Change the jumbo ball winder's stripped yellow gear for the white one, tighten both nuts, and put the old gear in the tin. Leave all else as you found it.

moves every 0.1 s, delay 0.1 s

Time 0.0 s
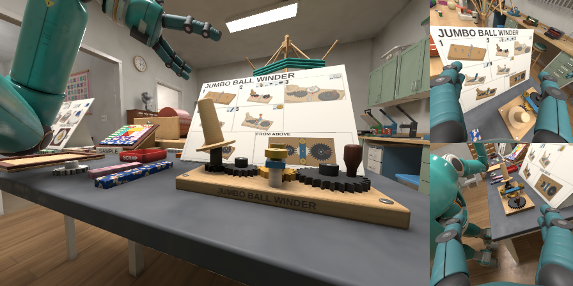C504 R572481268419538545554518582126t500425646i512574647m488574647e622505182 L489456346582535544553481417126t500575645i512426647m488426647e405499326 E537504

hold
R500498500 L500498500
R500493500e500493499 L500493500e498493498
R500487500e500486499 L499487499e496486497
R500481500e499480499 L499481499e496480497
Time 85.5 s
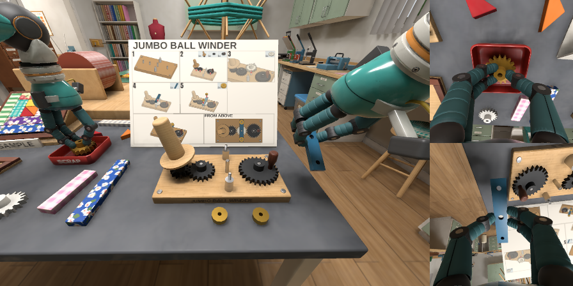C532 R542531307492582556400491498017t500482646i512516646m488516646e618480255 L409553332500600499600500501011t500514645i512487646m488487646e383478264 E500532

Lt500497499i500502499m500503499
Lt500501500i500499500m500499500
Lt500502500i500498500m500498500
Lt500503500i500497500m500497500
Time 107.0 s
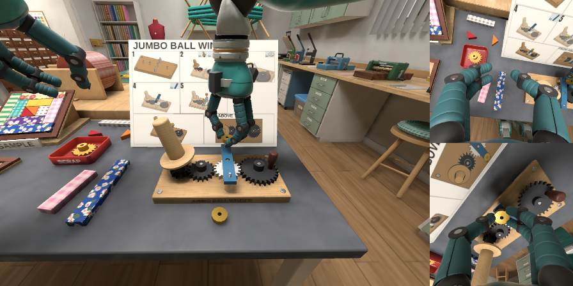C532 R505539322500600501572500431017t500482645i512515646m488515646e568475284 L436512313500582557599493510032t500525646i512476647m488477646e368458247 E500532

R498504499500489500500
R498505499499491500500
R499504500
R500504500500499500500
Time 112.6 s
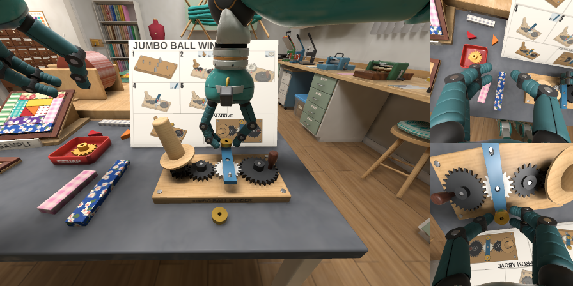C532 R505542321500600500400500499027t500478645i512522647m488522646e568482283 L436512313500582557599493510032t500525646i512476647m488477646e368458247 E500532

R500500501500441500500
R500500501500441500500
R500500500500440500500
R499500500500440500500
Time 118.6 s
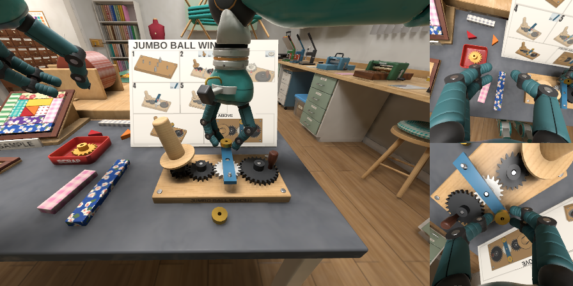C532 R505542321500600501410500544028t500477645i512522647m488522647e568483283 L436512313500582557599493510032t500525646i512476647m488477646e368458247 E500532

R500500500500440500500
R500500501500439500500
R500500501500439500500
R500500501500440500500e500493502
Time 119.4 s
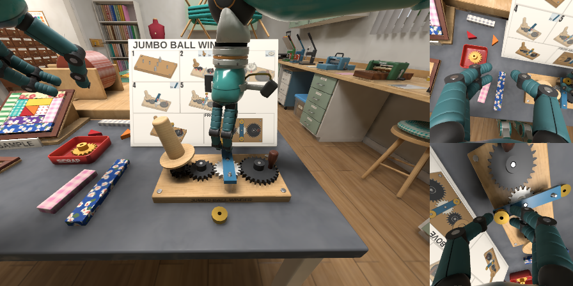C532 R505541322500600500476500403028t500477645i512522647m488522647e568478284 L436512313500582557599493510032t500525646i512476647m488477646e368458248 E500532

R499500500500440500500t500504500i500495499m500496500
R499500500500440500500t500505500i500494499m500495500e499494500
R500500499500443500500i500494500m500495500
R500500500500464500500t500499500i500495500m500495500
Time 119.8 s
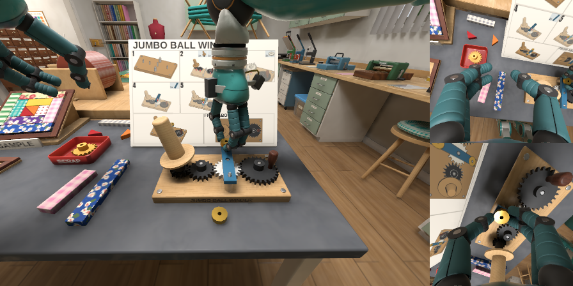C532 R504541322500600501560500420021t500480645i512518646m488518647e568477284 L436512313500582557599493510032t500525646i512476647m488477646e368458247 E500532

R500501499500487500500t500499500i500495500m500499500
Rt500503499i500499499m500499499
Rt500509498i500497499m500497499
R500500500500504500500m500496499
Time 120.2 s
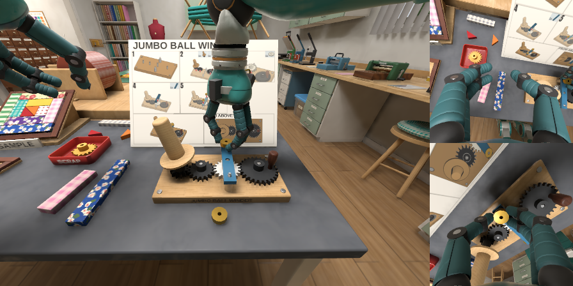C532 R504542322500600501576500435020t500479646i512516647m488516646e568476284 L436512313500582557599494510032t500525646i512476647m488477646e368458247 E500532

R500500500500525500500t500508497i500495498
R500500500500547500500t500508497m500495498
R501500500500558500500e501501500
R501500500500560500500t500508497i500495498m500495498
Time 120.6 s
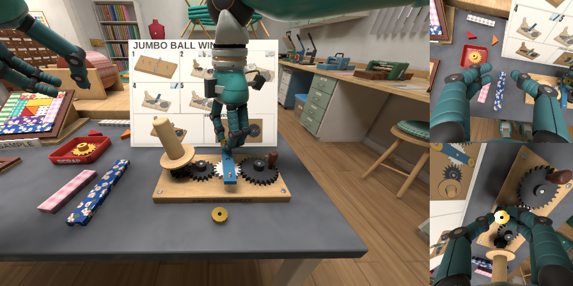C532 R504542322500600501539500408018t500481645i512516646m488516646e568477284 L436512313500582557599493510032t500525646i512476647m488477646e368458247 E500532

R501500500500560500500t500509497i500494498m500495498
R501500500500561500500t500511496i500493498m500494498
R501500499500560500500e501503499
R501500499500561500500
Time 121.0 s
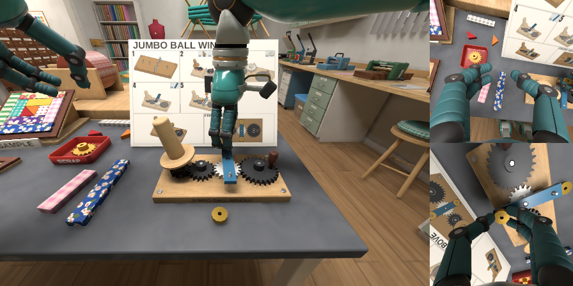C532 R505542322500600500452500412017t500481645i512515646m488515646e568478284 L436512313500582557599493510032t500525646i512476647m488477646e368458247 E500532

R501499499500560500500
R501500499500560500500m500493498
R500500498500560500500e501503499
R500499498500560500500
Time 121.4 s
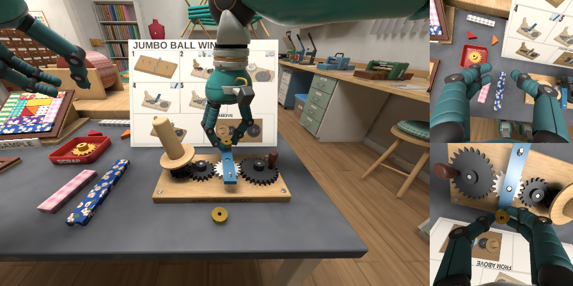C532 R505542322500600501402500481017t500482645i512515646m488516646e568481283 L436512313500582557599493510032t500525646i512476647m488477646e368458247 E500532

R500499499500561500500
R500500499500560500500
R499500499500560500500e500505499
R499499499500561500500
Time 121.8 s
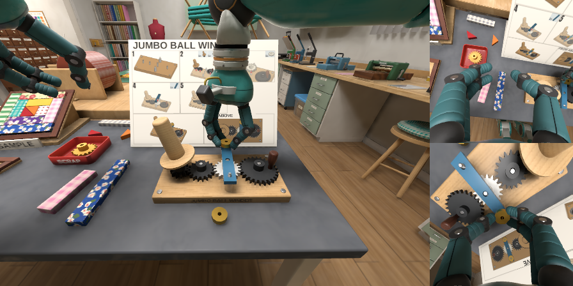C532 R505542321500600501424500565017t500482645i512516647m488516646e568483283 L436512312500582557599493510032t500525646i512476647m488477646e368458247 E500532

R499499499500560500500
R499499499500560500500
R499500499500561500500e499505498
R499499500500560500500
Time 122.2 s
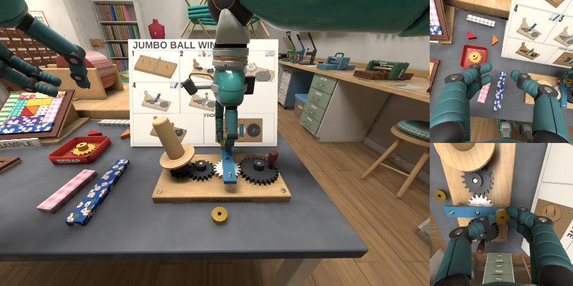C532 R505542321500600500502500600017t500482645i512516647m488516647e568486282 L436512313500582557599493510032t500525646i512476647m488477646e368458247 E500532

R499499500500560500500
R499500500500560500500
R499499500500560500500e498507498
R499499500500560500500t500507498i500494498m500494498
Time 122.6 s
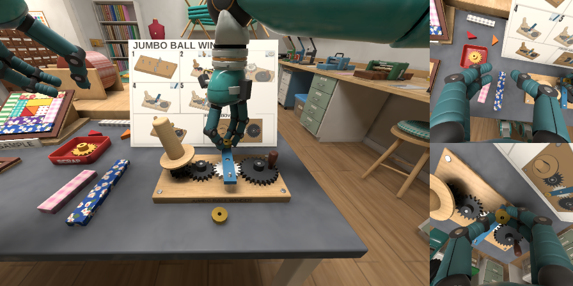C532 R504542321500600500579500561017t500482645i512516647m488516647e567489281 L436512313500582557599493510032t500525646i512476647m488477646e368458247 E500532

R499499500500560500500t500502499i500498499m500498499
R500499500500557500500t500499500i500501500m500501500
R500499500500536500500t500498500i500502500m500502500
R500499500500513500500t500497500i500503500m500503500
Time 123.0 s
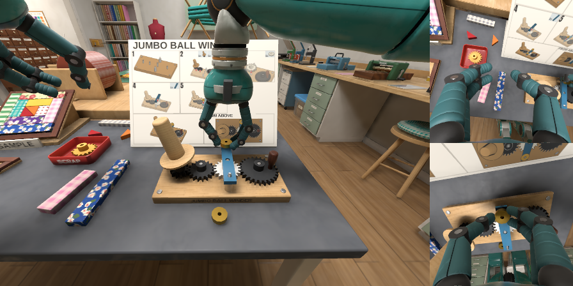C532 R504542321500600500598500483020t500481645i512517647m488517647e566493280 L436512313500582557599493510032t500525646i512476647m488477646e368458247 E500532

Rt500497500i500503500m500504500
Ri500503500
R500500500500496500500
R500500500500475500500i500502500e503493503
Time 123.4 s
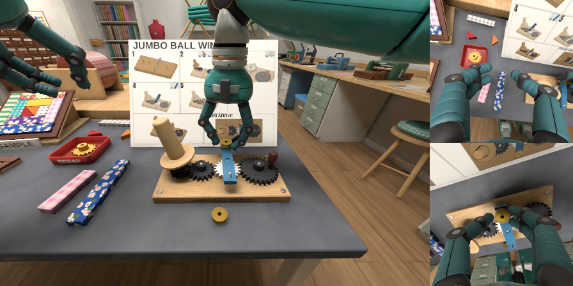C532 R504542321500600500598500479026t500478646i512521647m488521647e565493280 L436512313500582557599493510032t500525646i512476647m488477646e368458247 E500532

R500500500500453500500m500501500
R500500499500442500500
R500500499500440500500
R501500499500439500500
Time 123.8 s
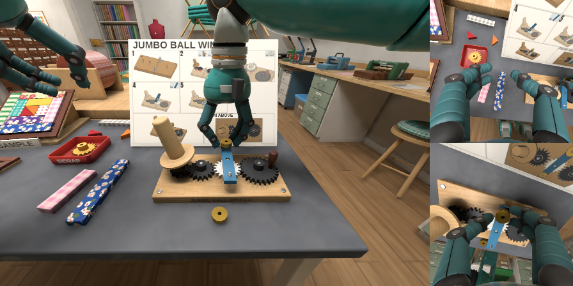C532 R504541321500600500589500545027t500478645i512522647m488522647e566490281 L436512313500582557599493510032t500525646i512476647m488477646e368458248 E500532

R501500500500440501500e504489502
R501500500500440501500t500499500
R501500500500440500500
R501501500500440500500
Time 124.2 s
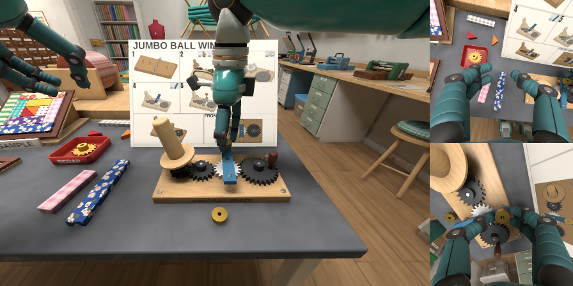C532 R505542321500600500521500598028t500477646i512522647m488522647e568486282 L436512313500582557599493510032t500525646i512476647m488477646e368458247 E500532

R501500500500440500500
R500499500500440500500
R500500500500440500500e501491502
R501500501500440500500
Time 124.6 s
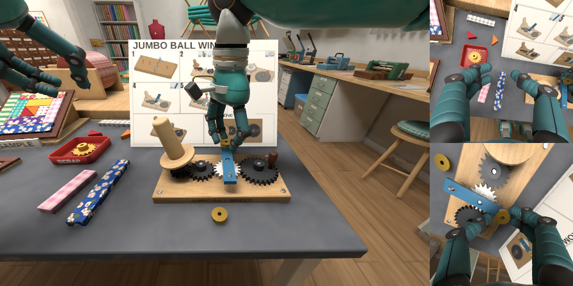C532 R505542321500600500437500578028t500477646i512522647m488522647e568484283 L436512313500582557599493510032t500525646i512476647m488477646e368458247 E500532

R501500501500440500500
R500500500500440500500
R500500501500440500500
R500500501500440500500
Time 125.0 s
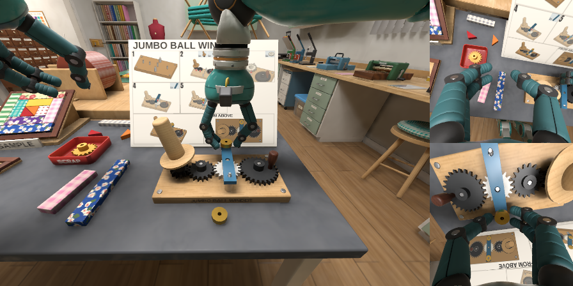C532 R505542321500600501400500501028t500477646i512522647m488522647e569481283 L436512313500582557599493510032t500525646i512476647m488477646e368458247 E500532

R500500501500440500500
R500500500500440500500e500493502
R500500500500439500500
R499500501500440500500
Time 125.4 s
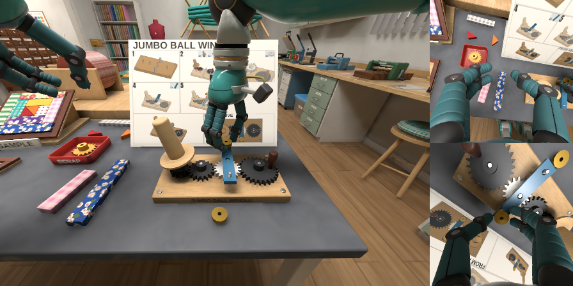C532 R505542322500600501437501423029t500477646i512522647m488522647e568479284 L436512313500582557599493510032t500525646i512476647m488477646e368458247 E500532

R499500500500440500500
R499500500500440500500
R499500500500439500500t500504500i500495500m500495500
R499500500500440500500t500505500i500494500e499494501
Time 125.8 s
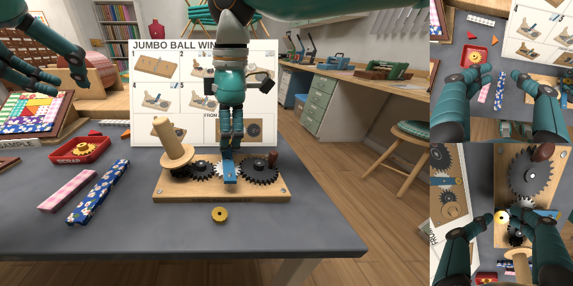C532 R505542322500600501520501402028t500477646i512522647m488522647e568477284 L436512313500582557599493510032t500525646i512476647m488477646e368458248 E500532

R499500499500444500500t500505500i500494500m500495500
R500500500500464500500t500505500i500494500m500494500
Rt500500499i500498500m500494500
R500500500500498500500t500504499i500496499m500498499
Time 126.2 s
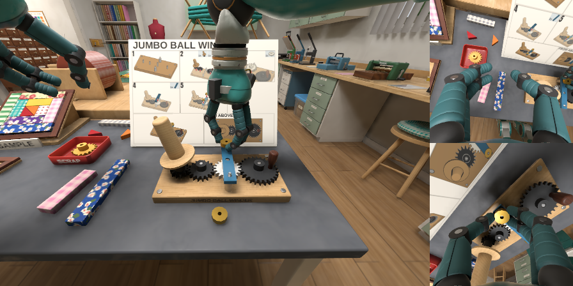C532 R504542322500600500575500434019t500481646i512517648m488517647e568476284 L436512313500582557599493510032t500525646i512476647m488477646e368458247 E500532

Rt500508497i500494497m500495497
R500500500500504500500t500510497i500493497
R500500500500525500500t500509497
R501500500500547500500m500495498
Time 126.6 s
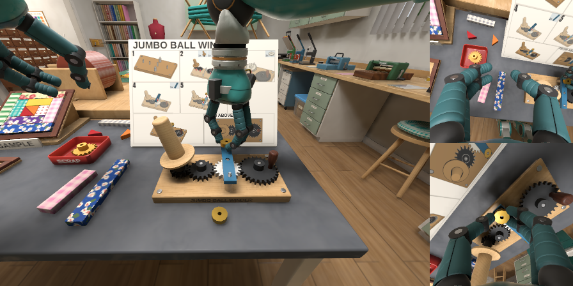C532 R504542322500600500571500430017t500481646i512516647m488516646e568476284 L436512313500582557599493510032t500525646i512476647m488477646e368458247 E500532

R501500500500558500500e500501499
R501500500500560500500t500509497
R501500500500560500500t500510496i500493497m500494498
R501500499500560500500t500511496i500492497m500493498
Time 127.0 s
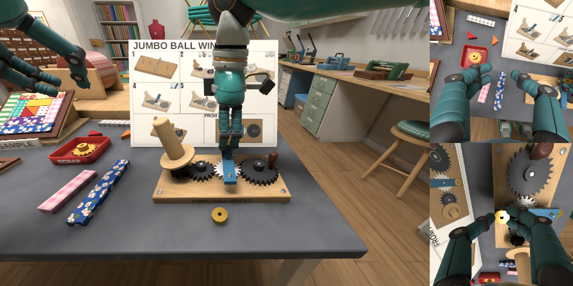C532 R505542322500600501495501400017t500481646i512516647m488516646e568477284 L436512313500582557599493510032t500525646i512476647m488477646e368458247 E500532

R501499499500560500500e501503500
R501499499499560500500
R501499499499560500500
R501499498500561500500
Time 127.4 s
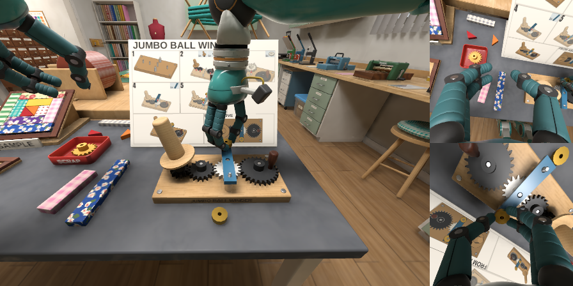C532 R505542322500600500419500441017t500482645i512515647m488516646e568479283 L436512313500582557599493510032t500525646i512476647m488477646e368458247 E500532

R500500498500560500500e501502500
R500499498500560500500
R500499498500561500500
R499499498499561500500
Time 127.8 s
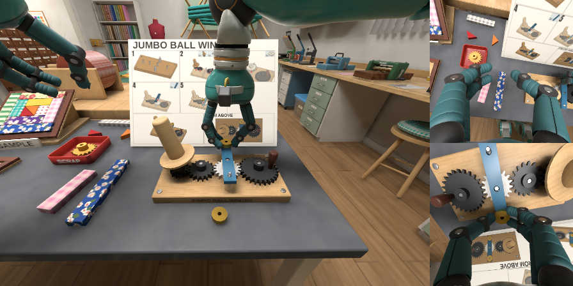C532 R505542321500600501403500526017t500482645i512516647m488516646e569481283 L436512313500582557599493510032t500525646i512476647m488477646e368458247 E500532

R499499499499560500500
R499499499500560500500e499504499
R499499499500560500500
R499499499500561500500
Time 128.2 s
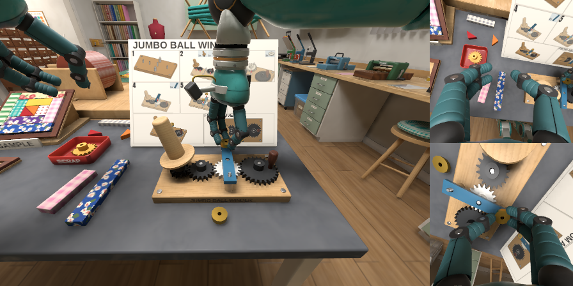C532 R505542321500600501459500591017t500482645i512516647m488516646e568483283 L436512313500582557599493510032t500525646i512476647m488477646e368458247 E500532

R499499499500560500500
R499499499500560500500e498506498
R499499500500560500500
R499499500500561500500
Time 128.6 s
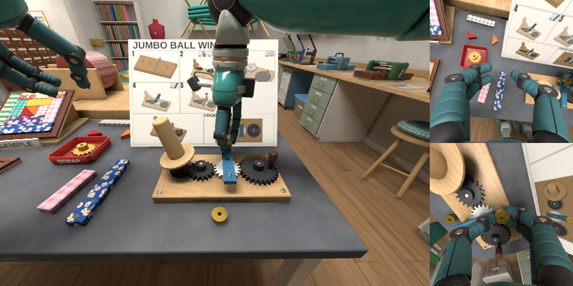C532 R505542321500600500545500589017t500483645i512516647m488516647e568487282 L436512313500582557599493510032t500525646i512476647m488477646e368458247 E500532

R499499500500561500500e498507499
R499499500500560500500t500507497i500493498m500494498
R499499500500560500500t500503499i500498499m500498499
R499498500500556500500t500499500i500501500m500501500
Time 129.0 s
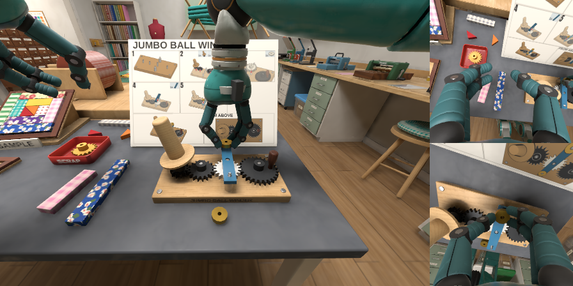C532 R504542321500600500598500521017t500482645i512516647m488516647e567490281 L436512313500582557599493510032t500525646i512476647m488477646e368458247 E500532

R500498500500536500500t500498500i500502500m500502500
Rt500497500i500503500m500503500
Rt500496500i500503500m500504500
hold
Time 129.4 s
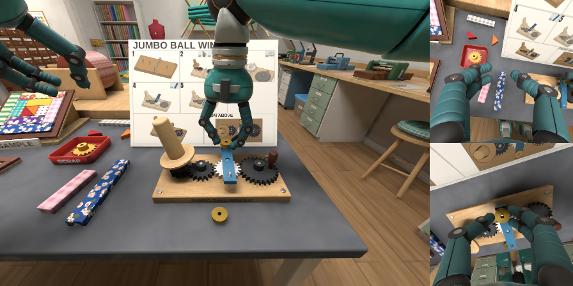C532 R504542321500600500598500478023t500480645i512519647m488519647e566493280 L436512313500582557599493510032t500525646i512476647m488477646e368458247 E500532

R500501500500496500500t500499500
R500500500500475500500i500502500e502493502
R500500500500453500500t500499500
R500500500500442500500
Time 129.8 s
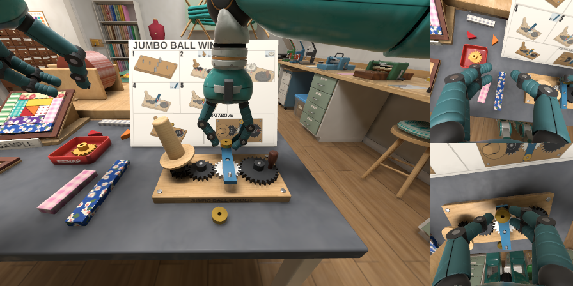C532 R504542321500600500600500503027t500478646i512522647m488522647e566492281 L436512313500582557599493510032t500525646i512476647m488477646e368458247 E500532

R500501499500440500500i500500499
R501500500500440500500
R501499500500440500500e504489503
R501499500500440500500
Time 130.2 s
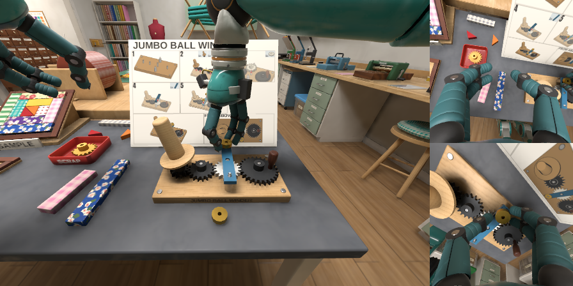C532 R504542321500600500561500579028t500477646i512522646m488522647e567488281 L436512313500582557599493510032t500525646i512476647m488477646e368458247 E500532

R501500499500440501500
R501500500500440501500
R501500500500439500500
R500500500500440500500
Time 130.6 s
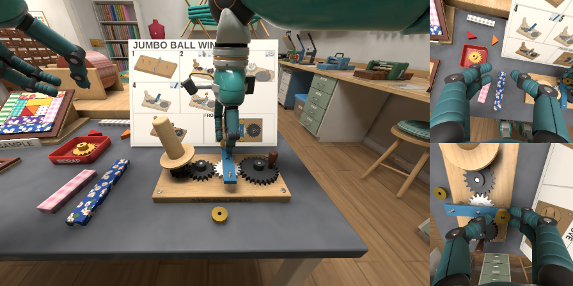C532 R505542321500600500476499597028t500477646i512522646m488522647e568485282 L436512313500582557599493510032t500525646i512476647m488477646e368458248 E500532

R501501500500440500500e501491502
R501500501500440500500
R500499501500440500500
R500500500500439500500
